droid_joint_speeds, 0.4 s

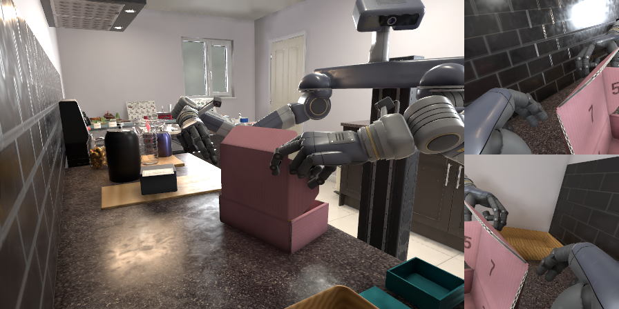R joints 34 70 -45 58 105 -76 -32, 621 -121 184, -7 61 -79, 62 65 44, 63, tips 15 8 125, 24 86 125, 6 86 125, -10 40 66, -21 39 60. L joints 48 69 -60 77 107 -60 -19, 595 135 186, 4 -62 -79, -73 52 -45, 63, tips 15 -8 124, 24 -85 125, 6 -86 126, -10 -40 66, -21 -39 59. Torso joints 575. Base. Camera 1024 493 350, -59 -77 -22, -79 61 -2

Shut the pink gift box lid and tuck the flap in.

[0.08, -0.16, -0.11, 0.46, -0.08, 0.22, 0.19, 0.35, 0.000, 0.000, 0.000, 0.000, 0.000, 0.000, 0.000, 0.000, 0.000, 0.000, 0.000, 0.000, 0.000, 0.000, 0.000, 0.03, -0.06, -0.13, 0.36, -0.20, 0.25, 0.23, 0.35, 0.000, 0.000, 0.000, 0.000, 0.000, 0.000, 0.000, 0.000, 0.000, 0.000, 0.000, 0.000, 0.000, 0.000, 0.000, 0.000, 0.000, 0.000, 0.000]
